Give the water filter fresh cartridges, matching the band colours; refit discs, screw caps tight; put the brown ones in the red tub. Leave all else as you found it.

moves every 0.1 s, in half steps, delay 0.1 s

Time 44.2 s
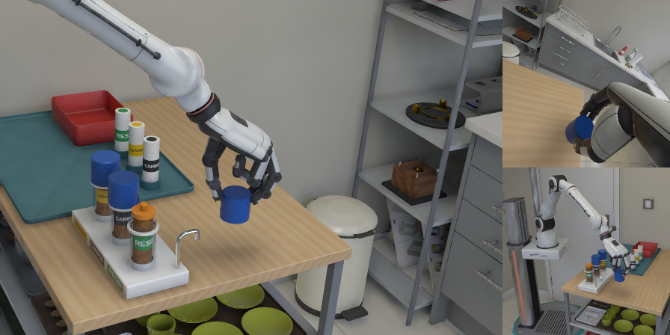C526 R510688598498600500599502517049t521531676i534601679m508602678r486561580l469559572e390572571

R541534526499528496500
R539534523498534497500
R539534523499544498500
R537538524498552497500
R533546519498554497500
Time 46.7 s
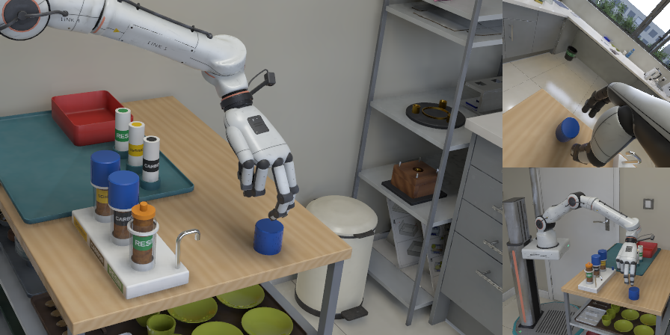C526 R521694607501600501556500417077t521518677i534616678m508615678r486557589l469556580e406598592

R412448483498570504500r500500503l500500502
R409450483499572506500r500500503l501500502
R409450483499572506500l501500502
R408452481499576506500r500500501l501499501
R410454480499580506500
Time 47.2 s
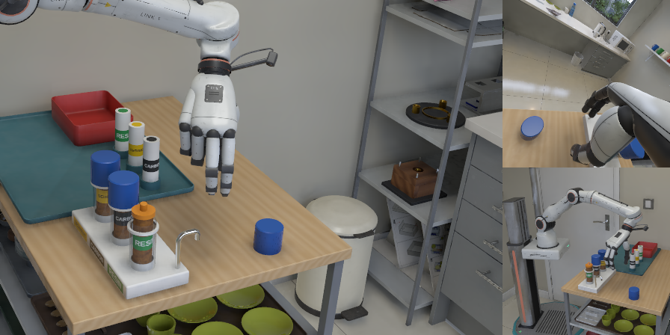C526 R497680603502600501492501400077t522517677i534616678m508615678r486557594l469556584e402592592

R411464481501584504500
R415476483501586504500
R417488482501586507500
R421496481501586507500
R429502482502586506500
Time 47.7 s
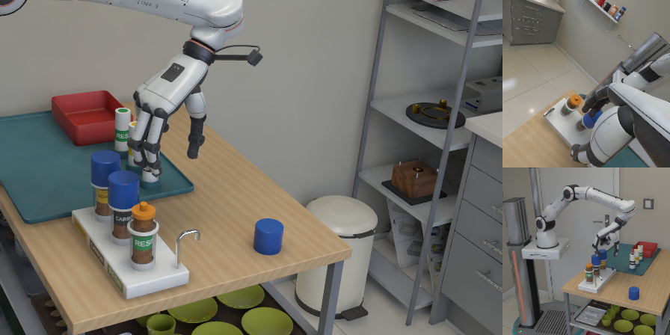C526 R475671599502600501423502436077t522517677i534616678m508615678r486557594l470556584e400586586

R436504484502586503500
R446506487502582503500
R452506487502576503500
R458504490502566503500
R464502493504554502500
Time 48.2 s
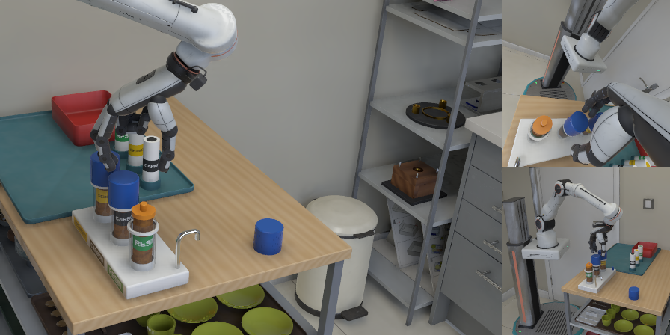C526 R459673595501600499400502509077t522517677i534616678m508615678r486557594l470556584e395577575

R478500495504532502500
R489498496
R496498498503502500500
hold
hold
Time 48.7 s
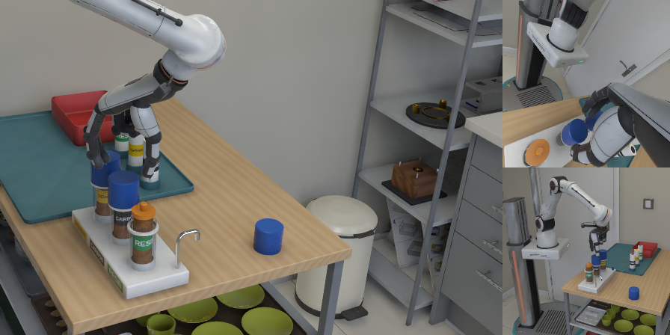C526 R454673594500600500406500535077t522517677i534616678m508615678r486557594l470556584e391573571

R499516498t500503500i500497500m501498500
R499532498t500504500i499498500m501499500
R499536498t500515499i499493500m500493499r500501497l500500498
R497528500t500503500i500497500m500497500r500501500l500500501
R497514500t500511499i500493500m500494499r500500499l500500499
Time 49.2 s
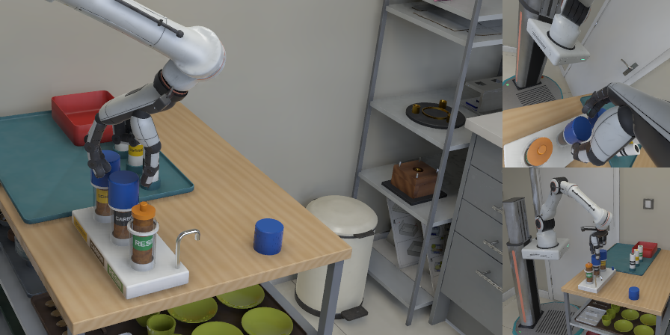C526 R454679594500600500406500535069t522523676i533613678m509613677r486557593l470556584e393575571

Rt500495500i500501500m500501500r500500502l501500501
Ri500501500
Rt500493501m500502501r500500501
Rt500502500i500497500m500498501
Rt500510500i500491500m500492500
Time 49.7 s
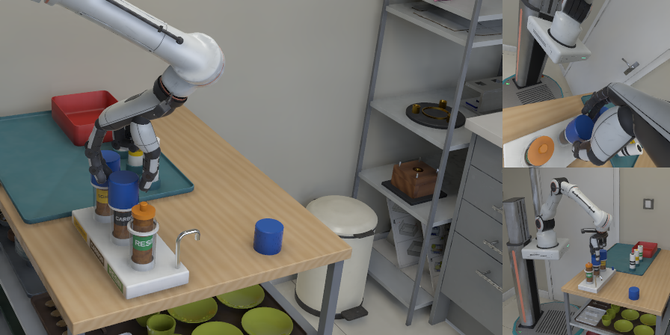C526 R454681594500600501406500535066t522523676i533610678m509611677r486557594l470556584e393575571

R497498500500498500500t500513500i500489500m500488500
Rt500510500i500489500m500488500
Rt500507499i500498500m500498499r500500499l500500499
R499500498499498498500t501521495i499492498m500493497r500500496l500500497
R499500498500492500500t502534490i498486496m499487494l501500496
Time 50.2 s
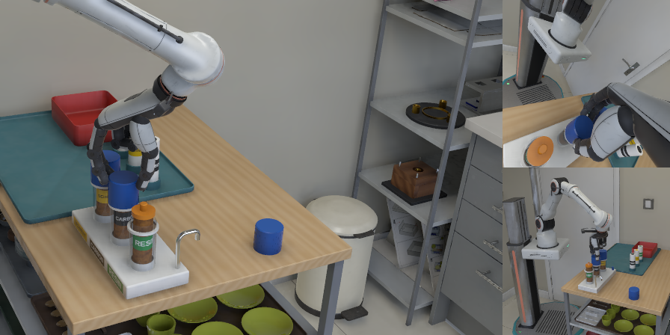C526 R454681594500600501406500535052t522529677i534602679m509603679r486557594l470556584e393575571

R497500500500462500500t502533490i498484496m499485495r500500496l501501496
R497498500500428500500t502536490i498481496m500482495r500500496l501501496
R497498500497408500500t500535490r500500496
R497498500497400500500r500501496l500501497
R497498500497396500500r499501496l500501497
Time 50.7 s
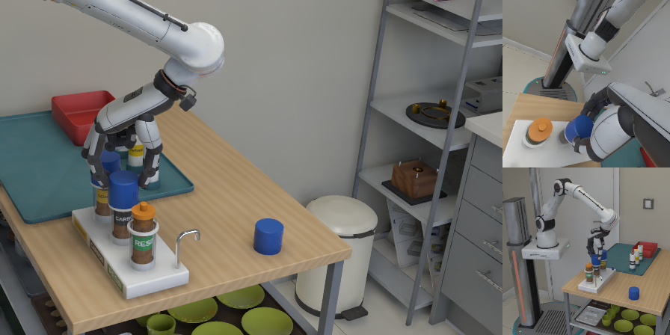C526 R454681594500600502401501488050t524532676i533603678m509603678r486557587l470557578e394577577

R496498501496396498500
R496498501496396498500r499501496l500501497
R497498500496396498500
R497498500496398498500
R496498498497398500500r500502498l500501499
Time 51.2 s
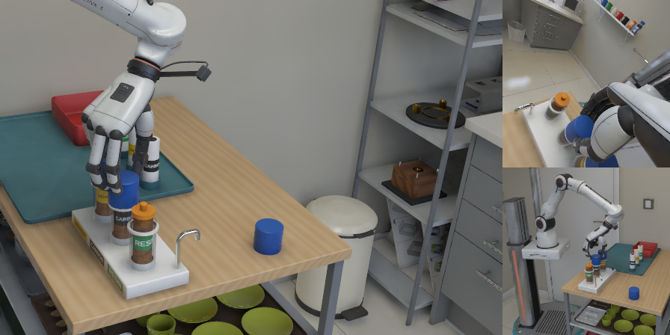C526 R454681594499600501456501410050t521531676i534602678m509603678r486558581l469558574e381570584

R496498498499396498500
R496498498499398498500
R496498495499398498500
R496498495500398497500
R496498495500402497500
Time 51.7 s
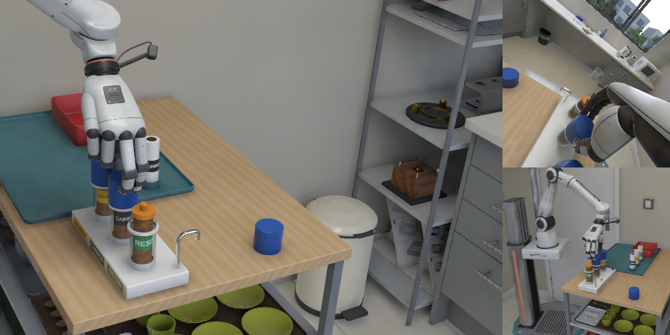C526 R454681594498600500552501414050t521531676i534602678m509603678r486560580l469559573e360558575

R496498495500406497500
R496498495500418497500
R496498495500436497500
R496498495502452499500
R498498494503478498500
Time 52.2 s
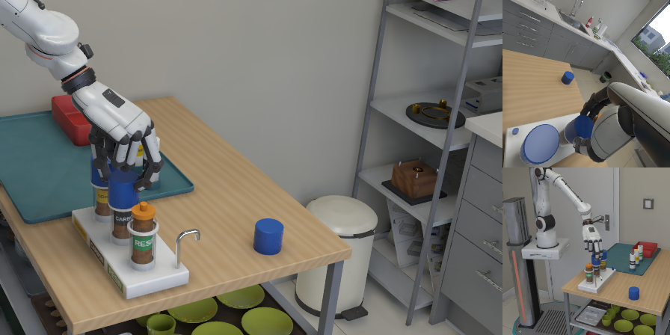C526 R453680594499600498598501481050t522532676i534602678m509603678r486560580l469559573e344554564

hold
R499498496502502499500
hold
hold
Rt500520496i499490498m500490497
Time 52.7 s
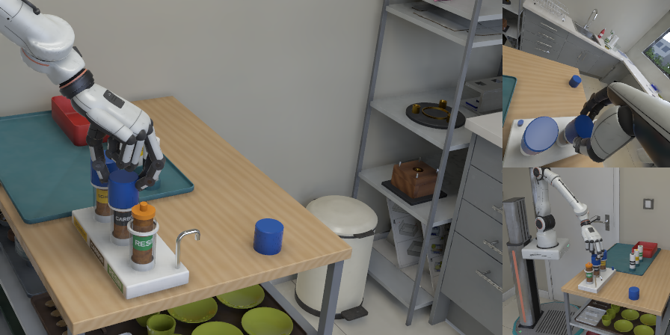C526 R453680594499600499600501491050t522532676i534602678m509603678r486560580l469559573e342554563

Rt500502500i500499500m500499500
Rt500499500i500501500m500501500
R498500497502504499500t500499500i500502500m500501500
Rt500499500i499502500m500502500
R499500498500508500500t499498500i499502500m500502500
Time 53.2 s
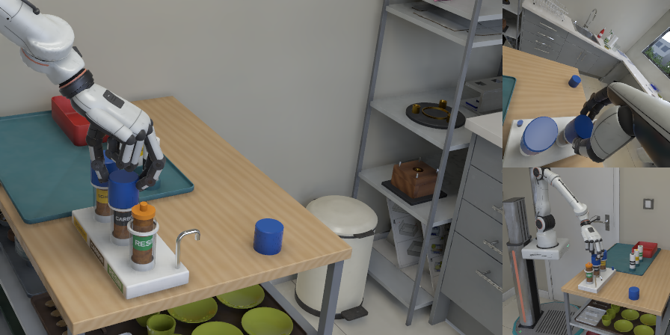C526 R453680594500600499600500490054t523529677i535604678m509605678r486560580l469559573e342554563

R500498500500532500500t499492500i499507500m500507500r500498503l500499502
R500498500500560500500i500507500m500505500r500498509l501497507
R501498502502580499500t499496500i500504500m500503500r500498508l501498505
R501498502500590500500i500499500l502497505
R500498503501598502500r500500503l501498504
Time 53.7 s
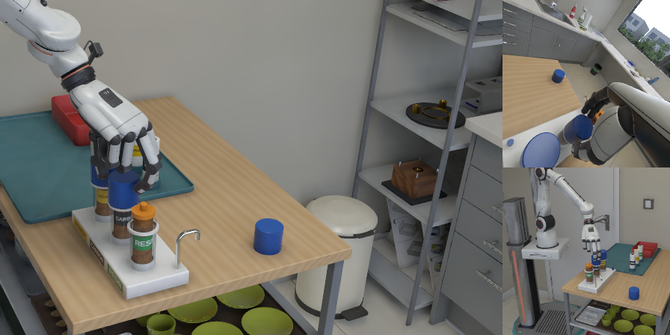C526 R453680594500600500587500451068t522522677i534612678m509611678r486558587l469557578e347555567

R500500503501602502500r500500503l501498504
R500502503500604503500r500500503
R501502502500602503500r500500503l500500502
R500502500501602504500r500500503l500501502
R500502500501604504500
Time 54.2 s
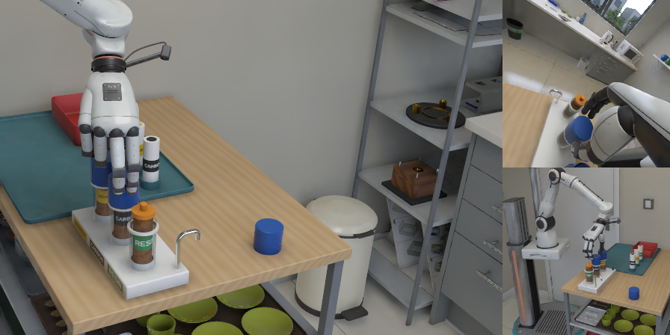C526 R454680594501600500510500400067t521523677i534610678m509611678r486557592l470554583e368562580

R500502500502606503500
R500504500502602503500
R499502498503604500500
R499502498503604500500
R499500496504602502500
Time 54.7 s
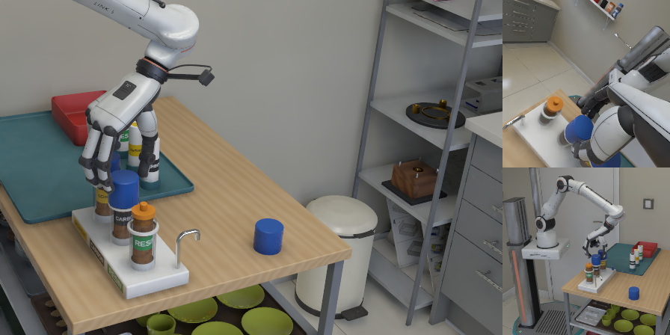C526 R454680594501600499422500438067t521523677i534610678m509611678r486557594l470555584e388574583

R500500497504602502500
R499500498504598499500
R498498497504588499500
R498496497504558499500
hold
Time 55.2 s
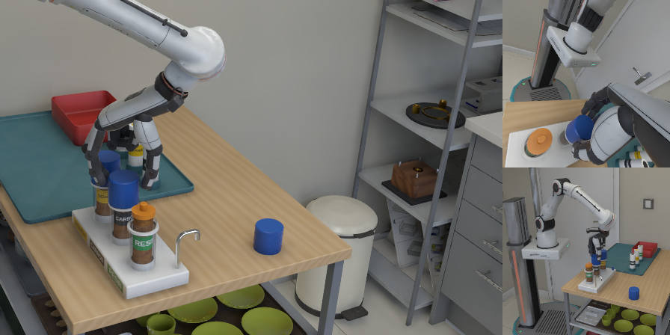C526 R454681594500600499403500526067t521523677i534610678m509611678r486557594l470555584e394576573

hold
hold
Rt500502500i500497500m500497500
Rt500508500i500491500m500491500
Rt500507500i500493500m500492500
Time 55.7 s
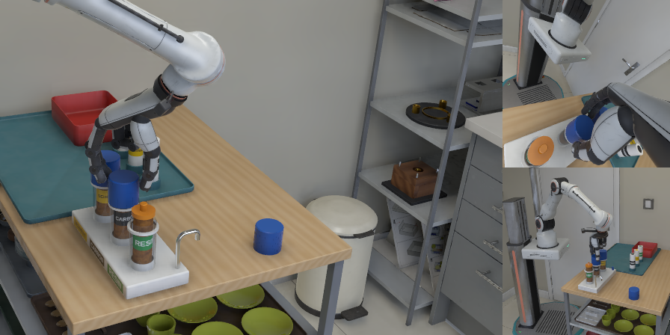C526 R454680594500600500406500535066t521523677i534609678m509610678r486557594l470555584e393575571

R497498500500492500500t500510499i500495499m500496499r500500498l500500499
R497498500500462500500t501520496i499491498m499492497r500500496l501501497
R498498501500428500500t502532491i498484496m499486494r500500496l501501496
R498498501499408498500t502534490i498484496m499484494r500500496l501501496
R497498502497400500500t502535491i498481496m500482495r500500496l501501496
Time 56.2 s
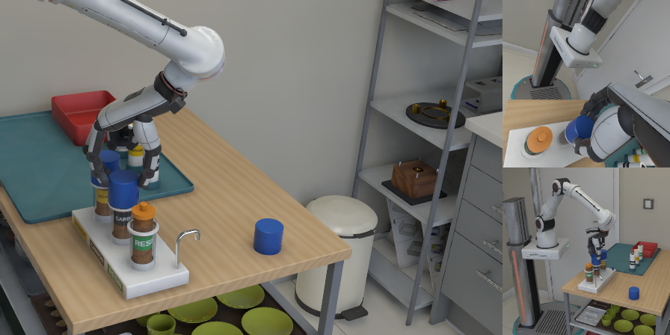C526 R454681594500600501400500506051t522531676i534603678m508603677r486558591l470556582e394576575

R497496502497398500500r500500496
R497496502497396500500t501534490r500501496l500501497
R496498501496396498500t501535490r500501496l500501497
R496498501496398498500
R496496501496396498500t501534490i498483496m500484495r499501496l500501497
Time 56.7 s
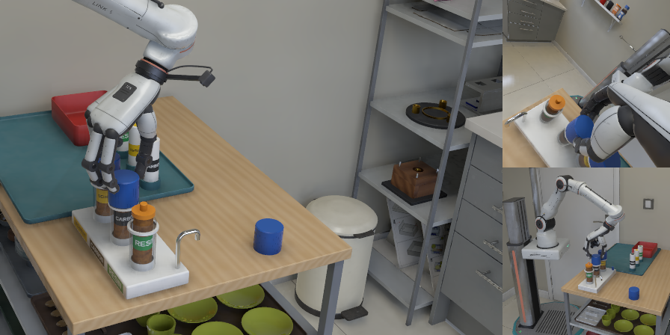C526 R454680594500600502439501421050t522531676i534602678m509602678r486558585l470558576e385572583

R494496499497396500500
R496496498497396500500
R496496498498396497500r500502498l500501499
R496496498498396497500
R496496495499398498500
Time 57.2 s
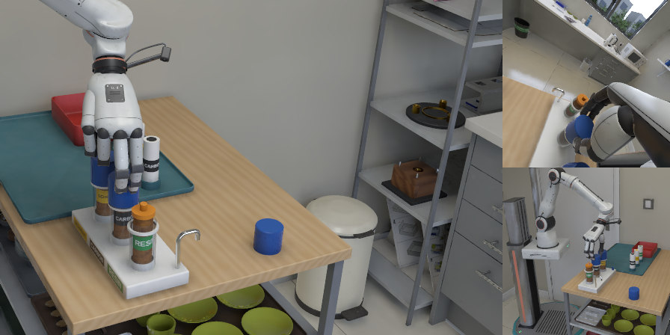C526 R454680594499600500534501406050t522531676i534602678m509602678r486559581l469559573e364560578

R496496495499402498500
R496498495500406497500
R496498495500420497500
R496498495500432497500
R496498495500452497500
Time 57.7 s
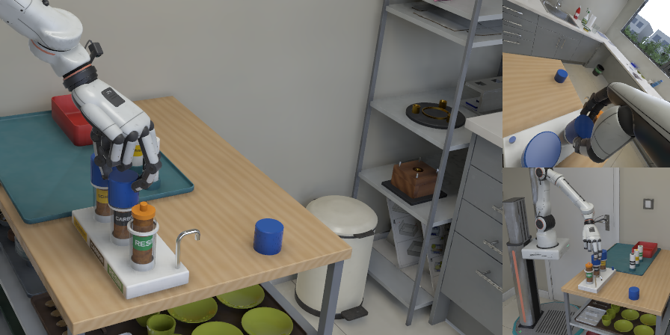C526 R453680594498600499595501469050t523531676i534602678m509603678r486560580l469560573e345555565

R498498494502478499500
R499498496502494499500
Rt499534491
hold
Rt499519496i498490498m500491497
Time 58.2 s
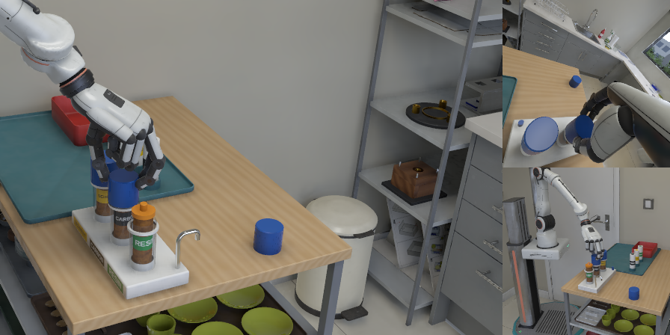C526 R453680594499600499600501491050t523531676i534602678m509603678r486560580l469560573e342554563

Rt500502500i500499500m500499500
R499498496500502500500t500499500i500501500m500501500
Rt500499500i500501500m500501500
R498500497502516499500t500499500i500502500m500502500
R499498498502544499500t500498500i500502500m500502500
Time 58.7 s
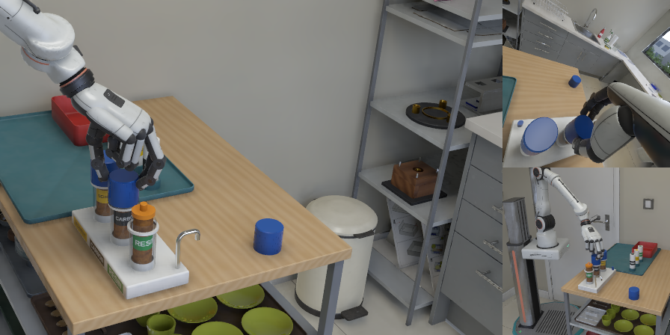C526 R453680594499600499600501491054t523529677i535604678m509604678r486560580l469560573e342554563

R500498500500566500500t499493500i499507500m500507500r500498503l500499502
R501498502500582500500m500505500r500499505l501497507
R500500503500592500500t499496500i499503500m500503500r500499505l500498504
R500500503498598501500r500498509l501498507
R500500503500602503500r500498507l501499506
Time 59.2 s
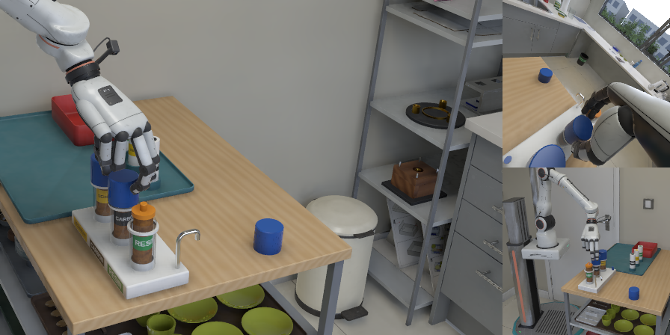C526 R454679594501600501574500433067t522522677i534611678m509611678r486559585l469557578e351556570

R500502503500604503500r500499507l501499505
R498502501501604504500
R500502500501602504500l500499501
R500502500501602504500
R500504500502604503500
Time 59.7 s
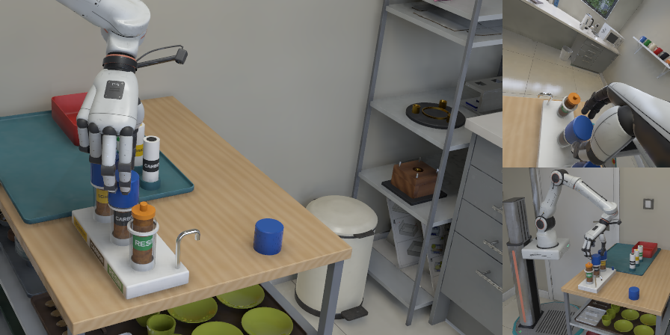C526 R454679594501600500484500401067t522522677i534610678m509610678r486557593l469556584e374565583

R500502500502604503500l501500501
R500502497504602502500
R500502497503602500500
R498500497503604500500
R499500498504602502500
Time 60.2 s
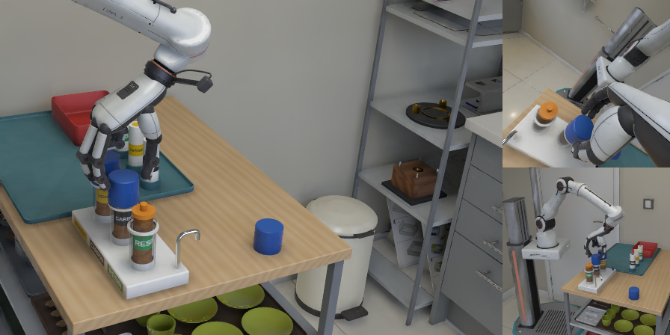C526 R454680594501600499408500460067t522522677i534610678m509610678r486557594l470555585e391576581

R499500498506596501500
R499498498504578499500
R499496498504544499500
hold
R497498500
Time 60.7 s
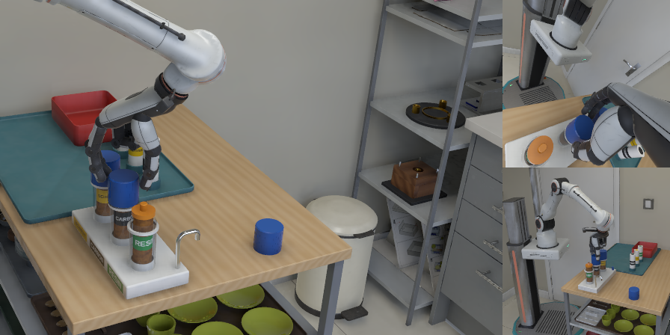C526 R454680594499600499406500534067t522522677i534610678m509610678r486557594l470555585e394576572

hold
Rt499504500i500496500m500496500
Rt499510500i500490500m500490500
Rt500507500i500493500m500493500
Rt501510498i500495499m500495498r500500498l500500498
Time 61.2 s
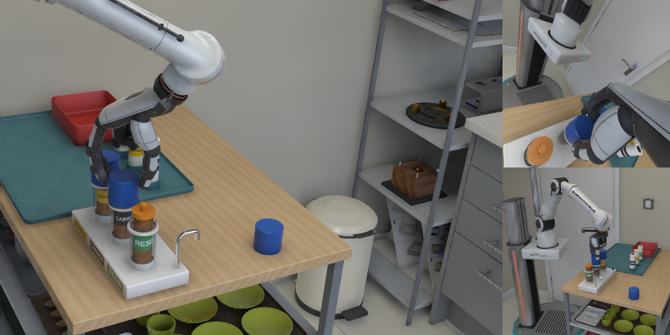C526 R454680594500600500406500535059t521526677i534606678m509606678r486557594l470555585e393575571

R499498498499488498500t502521496i499491498m499491497r500500496l500500496
R499498498499454498500t503534491i498484496m499485495r500500496l501500496
R497498500500422500500m499484495r500500496l501501496
R497498502500406500500t502534491i498481496m500482495r500500496l501501496
R497498502497400500500t502534490r500500496
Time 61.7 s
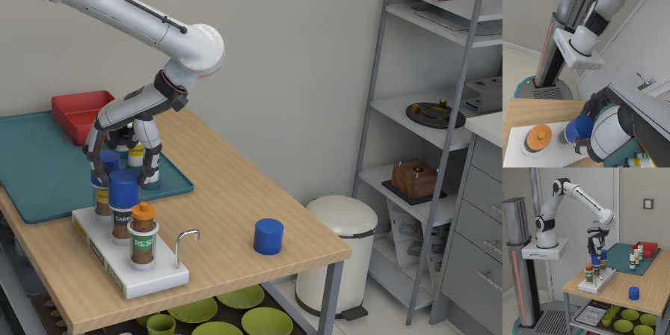C526 R454680594500600501400500502050t522532676i533603678m508603677r486557589l470556580e394576575

R496498501496396498500r500501496l500501497
R497498500496396498500t502535490r500501496l500501497
R497498500497396500500
R497498500497396500500r499501496l500501497
R497496500496396498500
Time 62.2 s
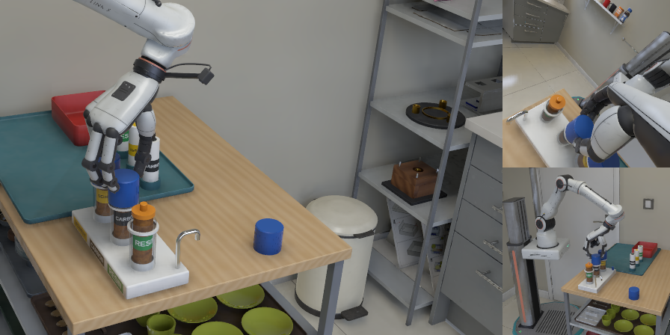C526 R454680594500600502442501418049t522531676i534602678m509602677r486558583l470557575e384571583

R497496500496396498500
R496498498498398497500t502534490i498483496m500484495r500502499l500501499
R496496498499396498500
R498496497499396498500
R498498497499398498500t502534491r499502499
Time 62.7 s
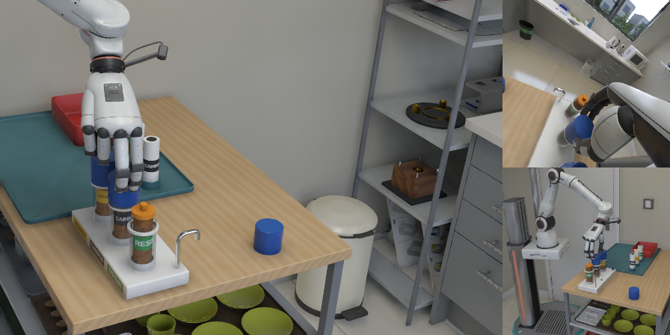C526 R454680594498600501537501407049t521531676i534602678m509602678r486560580l469559573e363559577

R498498497500400497500
R496498495500408497500
R496498495500422497500
R498498497500436497500
R498498497500456497500
